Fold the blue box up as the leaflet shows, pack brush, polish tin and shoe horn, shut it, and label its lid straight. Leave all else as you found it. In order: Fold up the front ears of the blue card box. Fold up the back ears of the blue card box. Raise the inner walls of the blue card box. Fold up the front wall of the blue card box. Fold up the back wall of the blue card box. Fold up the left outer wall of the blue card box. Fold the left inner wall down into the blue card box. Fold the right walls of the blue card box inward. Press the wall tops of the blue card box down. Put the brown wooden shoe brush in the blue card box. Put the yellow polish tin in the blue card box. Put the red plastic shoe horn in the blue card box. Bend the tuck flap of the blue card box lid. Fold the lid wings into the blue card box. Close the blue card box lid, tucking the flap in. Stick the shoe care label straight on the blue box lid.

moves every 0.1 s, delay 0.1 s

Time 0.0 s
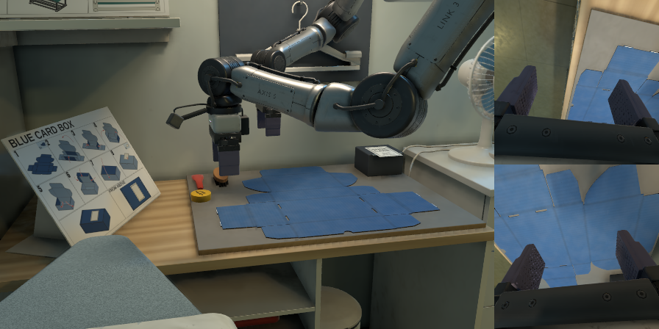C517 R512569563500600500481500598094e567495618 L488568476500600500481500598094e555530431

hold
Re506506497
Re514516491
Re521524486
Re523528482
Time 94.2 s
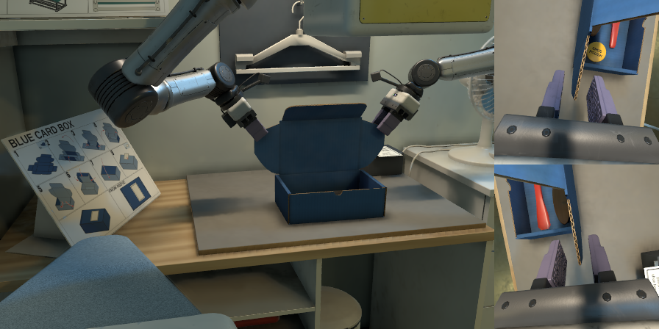C517 R586569558439579493484496599032e692509545 L508568547560579512516503401032e441528468

R492511501 L510512502
R496506500 L505506501
hold
R500500500
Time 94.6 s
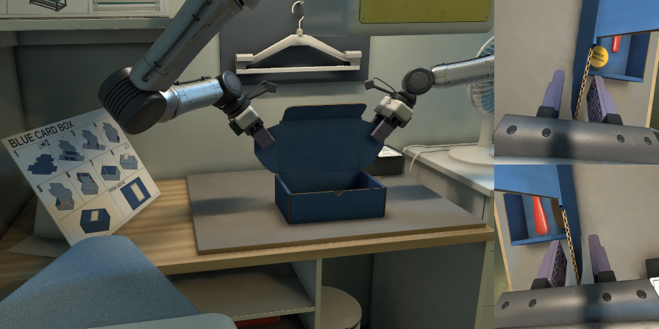C517 R583573558439579493484497599032e689515545 L511573547560579512516504401032e444532470

hold
hold
hold
R500500500500500500468 L500500500500500500468
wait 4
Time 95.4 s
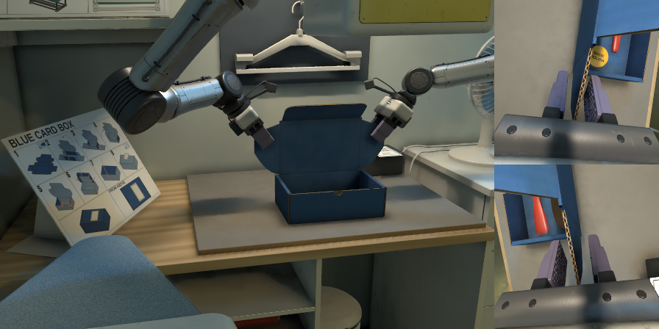C517 R583573558439579493484497599027e689515545 L511573547560579512516504401020e444532470

hold
hold
hold
hold
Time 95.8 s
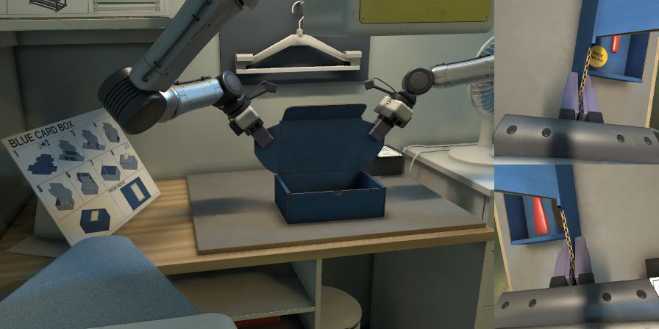C517 R583573558439579493484497599003e689515545 L511573547560579512516503401002e444532470

hold
R500500498499507500500 L500500498500493500500
R500500494499520501500 L501501494500481499500
R499501489500529501500 L503501490500472499500
R498501487501532502500 L504501488501468499500e514510460
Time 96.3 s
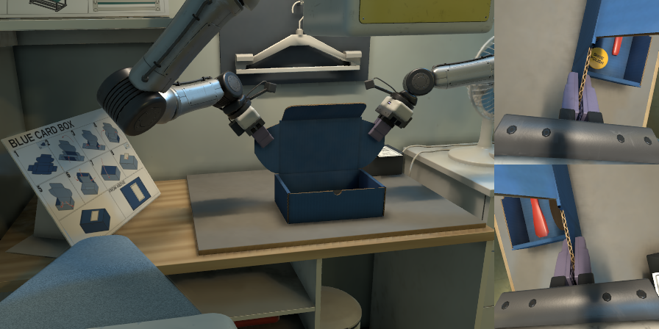C517 R583573558438579500496497600002e689516541 L511573547559579519527503404002e445532466

R496501489502532502500 L505502490502467499500e523515457
R495501490502532503500 L506502491503467499500e532519456
R494502489503533503500 L507503490504468498500e541522455
R494502489505532504500 L508503490506469498500e553523452
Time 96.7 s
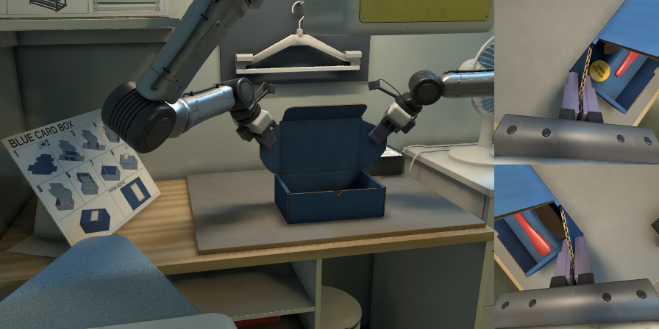C517 R583573553443577529541495591002e688528521 L513573542545577546567505426002e453538449

R493502488505532504500 L509503491506468497500e565521452
R493502490505532505500 L510503492506468497500e576517455
R494502493503525504500 L507503495504475497500e564510466
R496501497502512502500 L503503497502488498500
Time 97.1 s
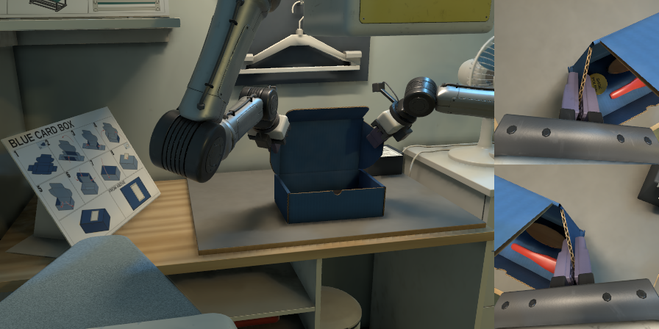C517 R581574548460571558578493562002e675540490 L517574539521571567593507464002e480546431

R498500501
hold
hold
L501501500e492500503
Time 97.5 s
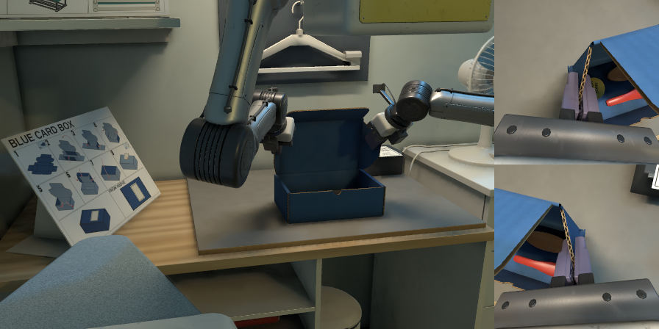C517 R580574548465570563584494554002e670542483 L517574538515569571596506474002e488547427

Le474497510
Le460494517
L500501500500500500500e456491521
Le458489524
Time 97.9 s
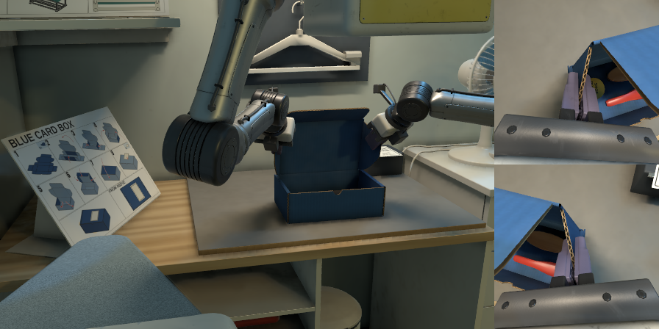C517 R580574548465570563584494554002e670542483 L518574538514569571597506475002e474545432

Le460488526
Le463488528
Le466488529
Le469487530
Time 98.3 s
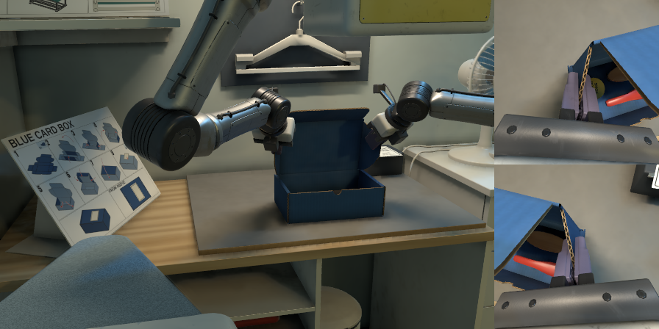C517 R580574548465570563584494554002e670542483 L518574538514569571597506475002e462541440

Le472486530
Le481489522
hold
hold
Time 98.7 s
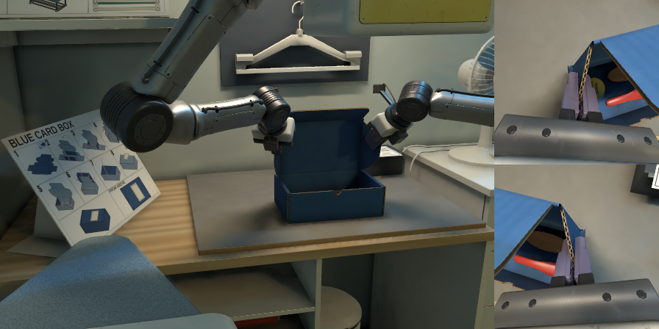C517 R580574548465570563584494554002e670542483 L517574538514569571597506475002e450536451

hold
R497501497502513503500 L504502498503487498500
R494503493505525506500 L508504495506475496500
R493506486509529508500 L510506489511471495500e553526463
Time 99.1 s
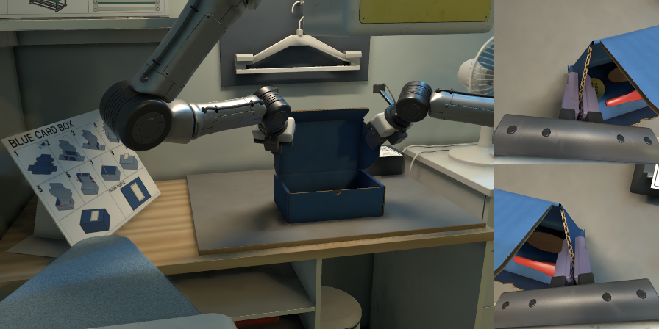C517 R579575548471567568590495544002e661543472 L518574538507567574599505486002e459541446

R494507486513525509500 L508509488515475495500e549517462
R496511488519518508500e471490462 L505512488520483497500e539507462
R499515486523510506500e499497493 L502516486524490500500e524500470
R502518485527503504500e515504515 L501520484527496503500e504498489
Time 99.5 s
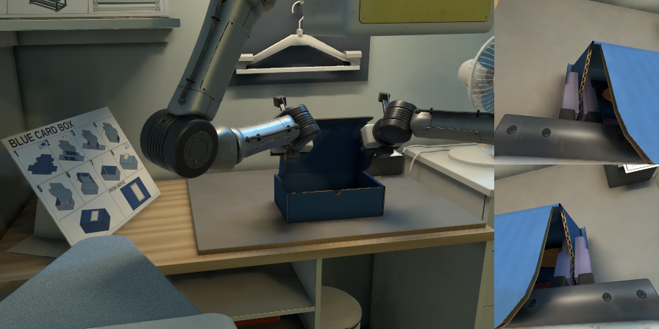C517 R577577542487551585599500515002e648541456 L521577534487551585599500515002e473545435

R503520486529499502500e515509525 L500522485529500505500e497500504
R502519489525498501500 L499520488525502505500
R502515492519498501500 L499516491519501504500
R501509496512499501500 L500510495511500502500
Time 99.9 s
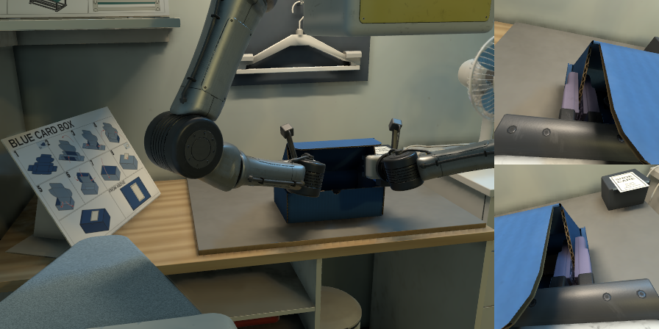C517 R578586536485511598599500515002e653544466 L522586528485511598599500515002e474545435

L500505498505500501500
hold
hold
R501500500
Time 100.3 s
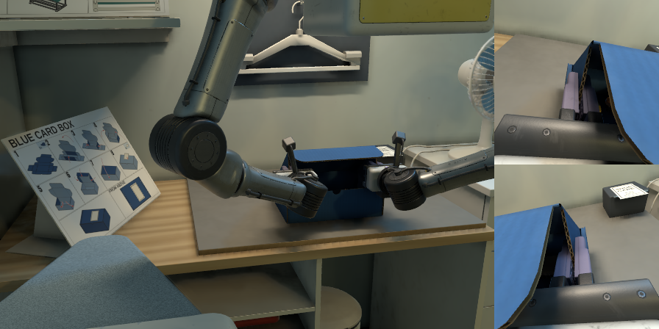C517 R578588535485504599599500515002e652545468 L522587527485503599599500515002e475546435

hold
L500500500
hold
hold
hold
L500500500
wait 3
L500500500500500500540
L500500500500500500540
L500500500500500500540
L500500500500500500540
L500500500500500500540
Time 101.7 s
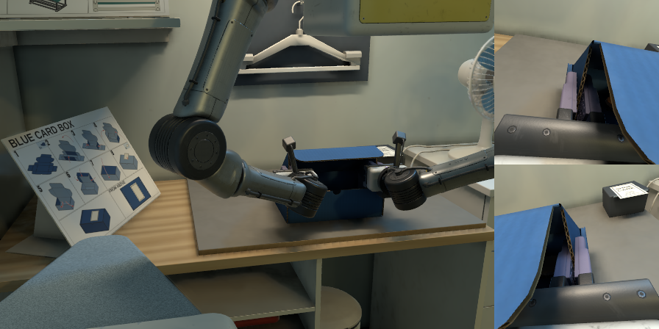C517 R578588535485504599599500515002e653545468 L522587527485504599599501515010e474546435

L500500500500500500540
L500500500500500500533
hold
hold
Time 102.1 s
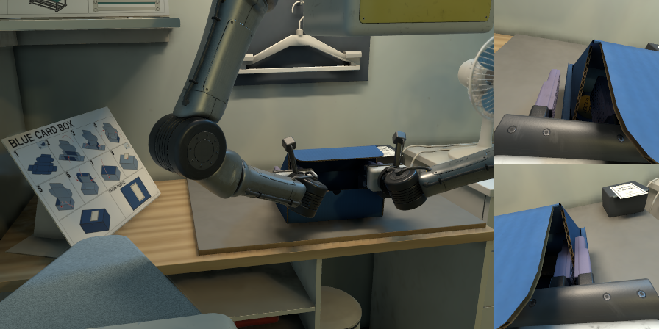C517 R578588535485504599599500515002e653545468 L522587527485504599599501515046e474546435

hold
L500500499
L501499483497497502500
L502497463493494505500
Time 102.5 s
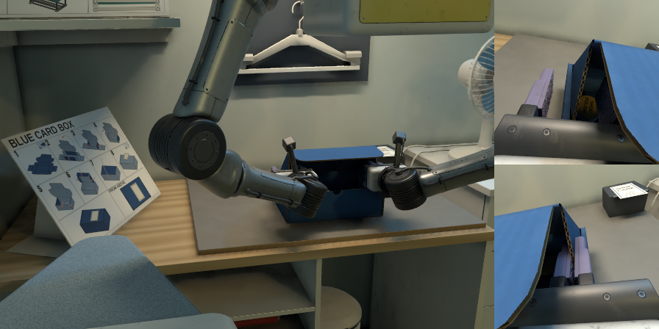C517 R578588535485505599599500515002e653545468 L522587526485504599599501515057e474546435

L505494449488491509500
L506490450484491514500
L511482461483498518500
L516476473484508520500
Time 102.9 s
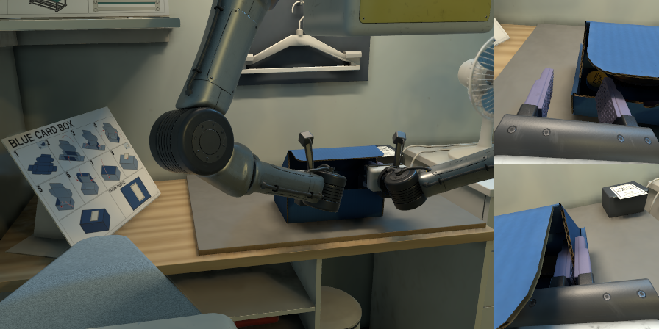C517 R578588535485504599599500515002e652545468 L525584507472520594595520524057e478541421

L522470486486518521500
L527468494487525521500
L527471501487527521500e487493500
L525476506485525522500e493501506
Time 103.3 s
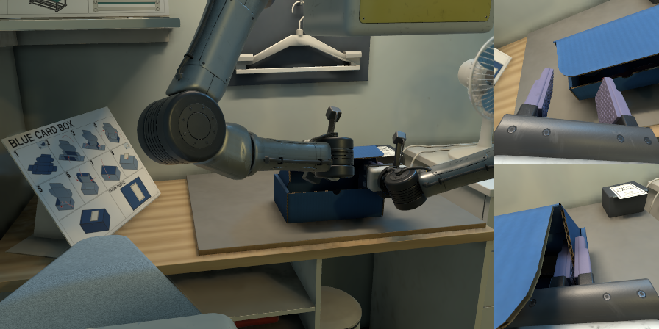C517 R578588535485504599599500515002e652545468 L535572502490534594587548491057e476534413

L523481512483521523500e501512517
L521485516481519524500e511522525
L520488518480519525500e522528530
L520488518479519526500e533532535
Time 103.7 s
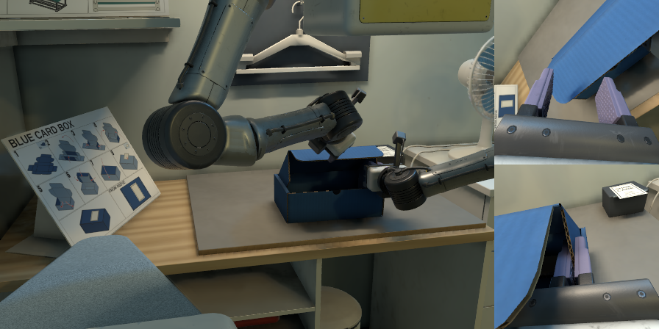C517 R578588535485504599599500515002e652545468 L544564507502557582560565454057e476538419

L518491521478518524500e541534542
L515496526478516522500e545532550
L509503529479513518500
L505509528480509513500
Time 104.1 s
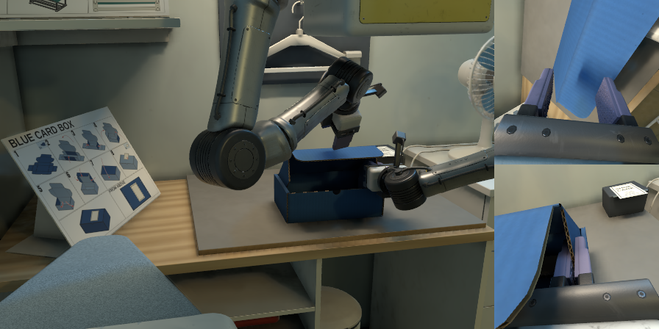C517 R578588535485505599599500515002e652545467 L551562518497582557522557420057e494554442

L502513522483505508500
L501515514486503503500
L499514507490501501500
L499511503494500500500
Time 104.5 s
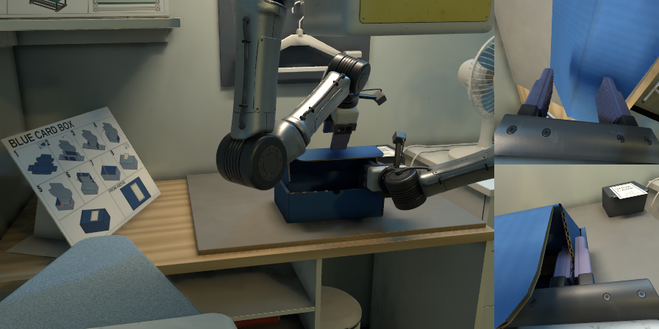C517 R578588535485504599599500515002e652545467 L551567525494591540514541410057e501557452

L500506501
hold
L500501500
hold
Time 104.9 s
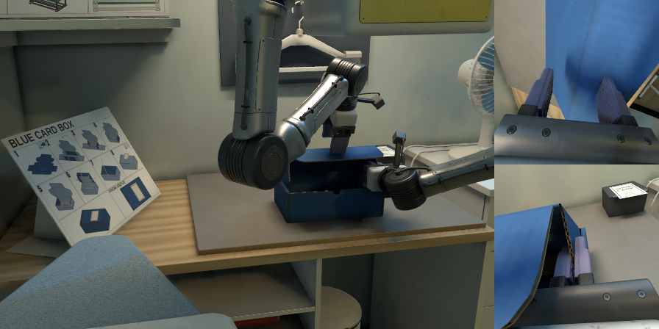C517 R578588535485504599599500515002e652545468 L551569525494593537514538408057e502557453

hold
R500500500501500500520
hold
hold
hold
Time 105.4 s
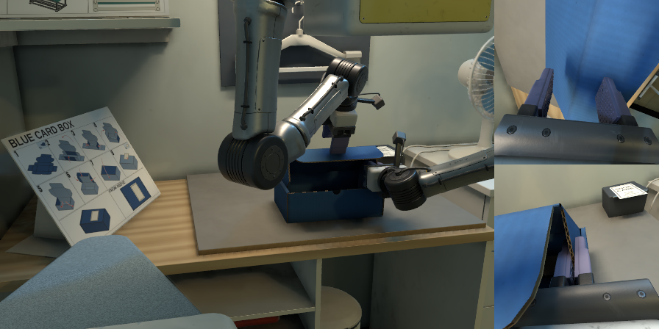C517 R578588535485504599599500515005e652545468 L551569525494593537514538409056e502557453

hold
hold
hold
R502499487500500500500
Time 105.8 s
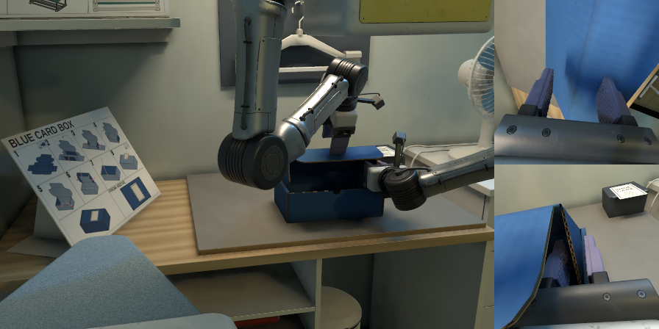C517 R578588535485504599599500515022e652545468 L551569525494593537514538409057e502557453

R506498468499501499500
R511498456495505494500
R516498459490510488500
R519498472485510481500 L500501500499500500500
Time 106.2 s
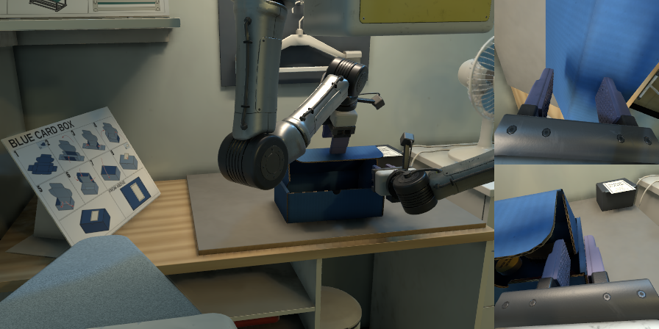C517 R582587523490509599599494511022e654542462 L551569525494593537514538409056e502557453

R522497485481506476500 L500502500
R523496499479496474500 L501504500499500500500
R523496509478485475500 L501506500499500500500
R524496516478478475500e533481500 L501506500498500500500
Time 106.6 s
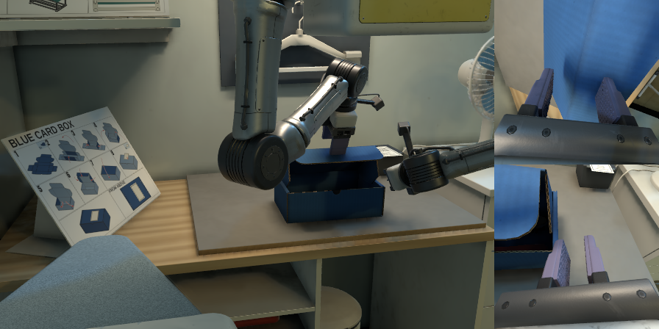C517 R592586519498540591590461519022e658529447 L551570525494593536514536408056e502557453

R523495518477476475500e542490519 L502506500
R518495524479477476500e540502536 L502504500499500499500
R512495535482479478500e531514549 L501503500
R505494547485481479500e518525559
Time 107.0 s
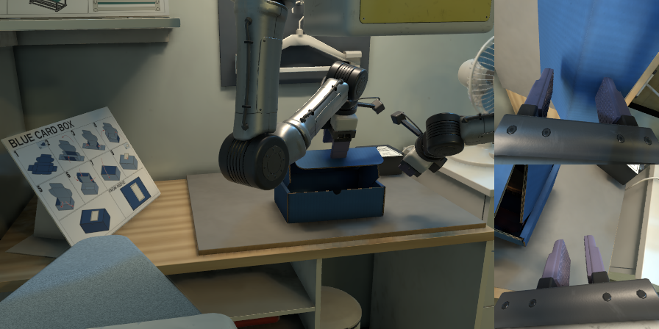C517 R599584527490564576564446554022e671527454 L551572525495594534514534407057e502557453

R499494558487483481500e506533569
R492495563489484482500e495535574
R487497562488485483500e485532576
R475503551484484486500
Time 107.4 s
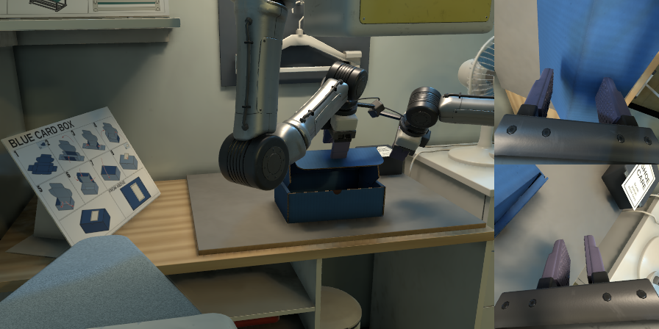C517 R597581551493578562533443575022e674539481 L551572525495594534515534407057e502557453

R459511537479483490500
R445518525476483493500
R439521519474484494500
R440520513475485495500
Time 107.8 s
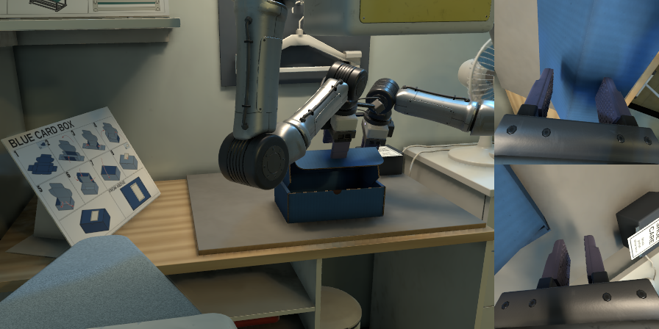C517 R579587565494594535505466594022e657551509 L551572525495594534515534407057e502557453

R443518506479488496500
R449517498484491497500
R453517493489494497500
R462515490492496498500 L500502501
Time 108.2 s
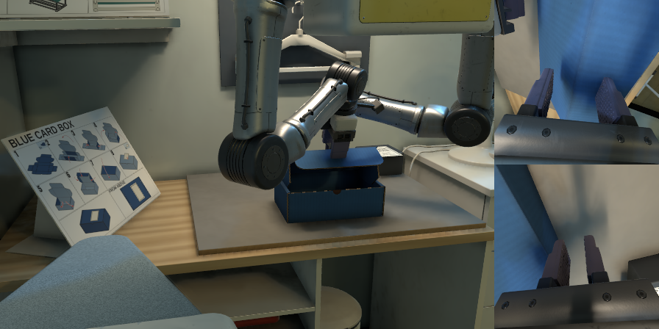C517 R556594567498600507488493599022e632555524 L551572525495594534515534407056e502557453

R471514489495497499500 L500504502499500500500
R483511490497498499500 L500509505
R493508491 L499515509499500500500
R499504494 L499521510501500500500
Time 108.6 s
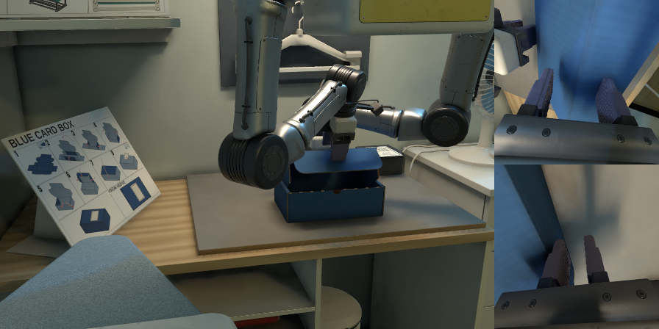C517 R546599562500600500484500599022e619556526 L551575526495594533515533407057e502557453

R502503497 L499524508504500501500
L500525502505500501500
L500526497504500501500
L500522496
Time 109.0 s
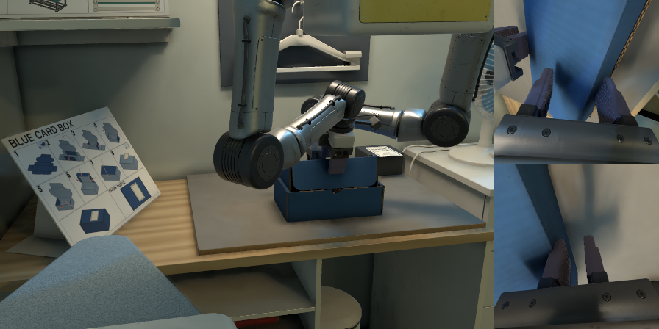C517 R545600562500600500484500599022e619556525 L551584528494593536514536408057e500557453

L500517497
L500510499
hold
hold
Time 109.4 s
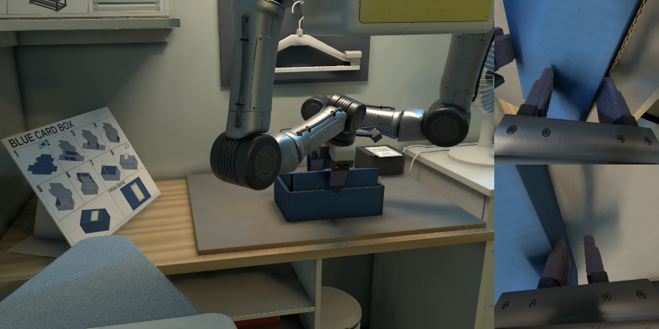C517 R545600562500600500484500599022e619556525 L551590526494593536514537408057e498556450

R502503497499500500505 L500501501500500500507
L500502498496500499500
R502502497 L500503495491500499500
R501495500 L501505491482500498500
R501485505 L502507491476500497500
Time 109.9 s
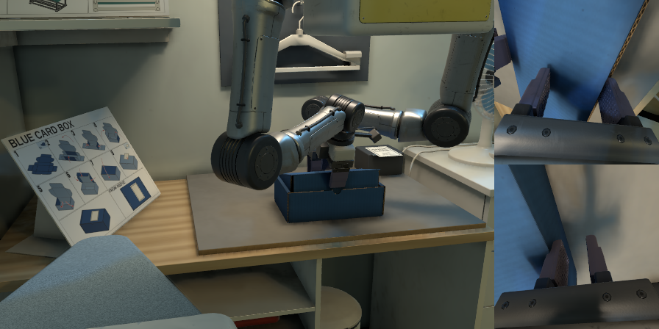C517 R546600561500600499484501599027e619556525 L551591525495595531515531406064e499556451

R504473510502500500500 L502509493474500497500
R512466510504500500500 L501510495477500497500
R527465506509500501500e525500499 L501510497484500498500
R542469503513500502500 L501510498491500499500
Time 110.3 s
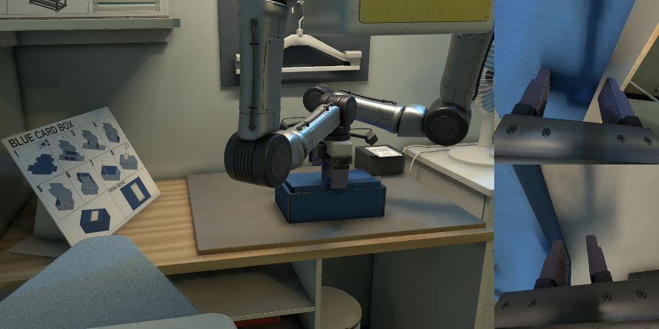C517 R548591564500600502484498599027e621555527 L552594523500600498515498401064e505558457

R553473499516500502500
R558475499518500502500 L500501498500500500500
R559479503520500502500 L500491498503500500500
R559484510522500503500 L498479501507500501500
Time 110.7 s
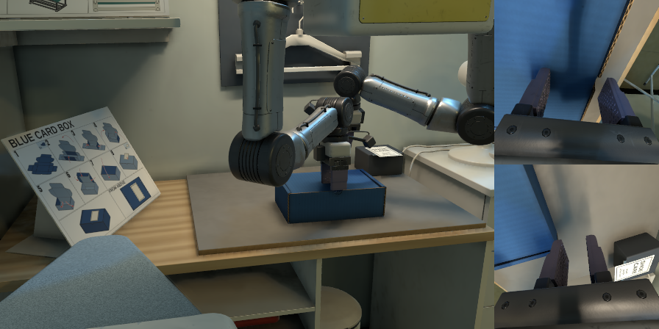C517 R567578565496597523485476596027e642554524 L552595523501600491515491402064e506558459

R557491522525500503500 L490471510513500502500
R557497530528499503500 L480471519518500503500
R555500534529499504500 L470476528522500503500
R553502531530500504500 L465482532523500503500
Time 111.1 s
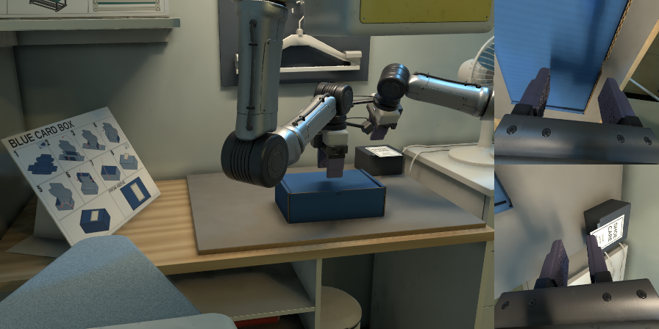C517 R591574574491583555487444582027e671543519 L548585526499600508515508402064e501558458

R547508524531500504500 L469487529520500502500
R537516514530500504500 L478491521514500502500
R525519503524499503500 L488495511508500501500
R514517497517500502500
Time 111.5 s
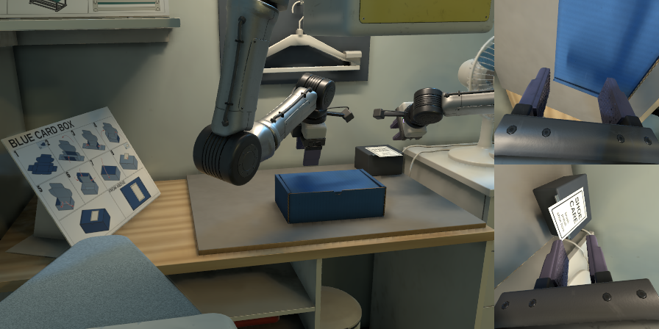C517 R610577585486552584492414551027e686532508 L535579537495594535514535408064e489556459

R506510497509500501500
hold
hold
hold
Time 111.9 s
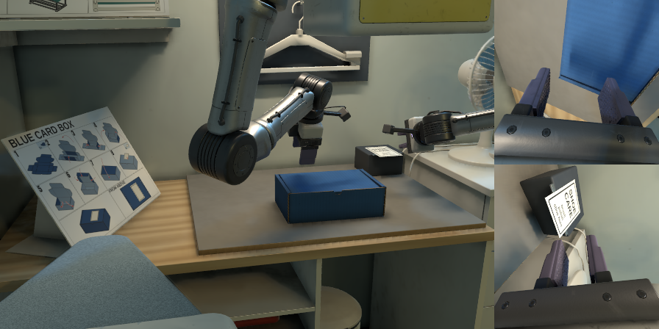C517 R614581584484538591493407537027e684534500 L534579538494593537514538408064e488555458

R498506502503500501500 L500500499500500500460
R497513506508500501500 L500500500500500500460
R495522510514500502500 L499500500500500500460
R493528512518500503500
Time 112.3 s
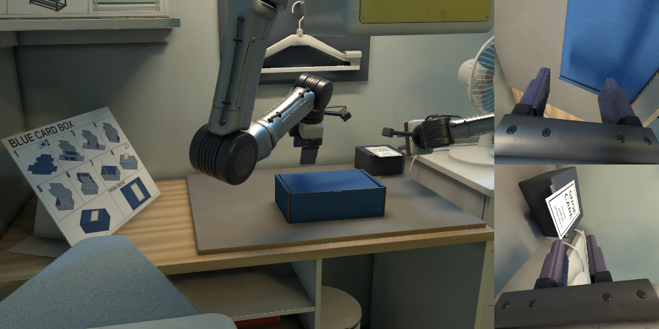C517 R613584585484533593494406532027e681536498 L534579538494593537514538408064e488555458

R491529516519499503500 L500500500500500500460
R491525520518499503500 L500500500500500500460
R493515525513499502500
R495508525507499501500
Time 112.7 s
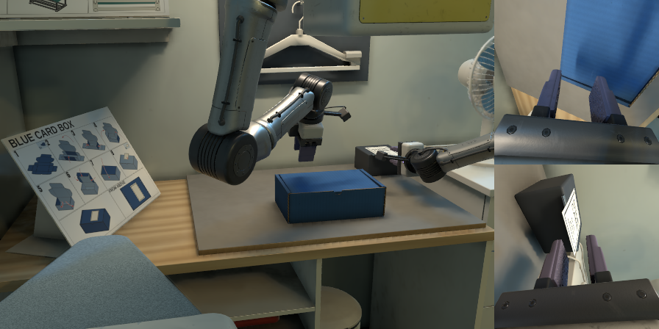C517 R610596593482504598499400504027e666547504 L534579538494593537514538408030e488555458

R497503519503500500500
R498501512501500500500
R499500506
hold
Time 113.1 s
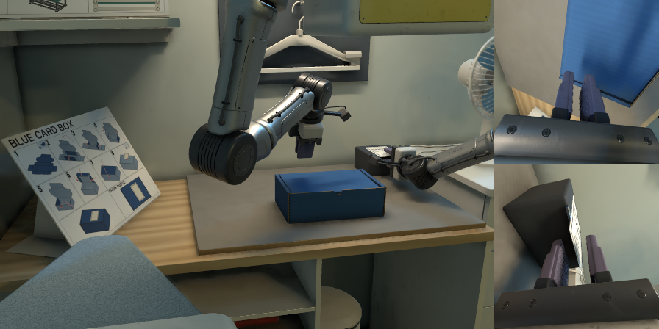C517 R608597600482500598500400500027e663548508 L534579538494593537514538408013e488555458

hold
hold
R500500500500500500473
hold
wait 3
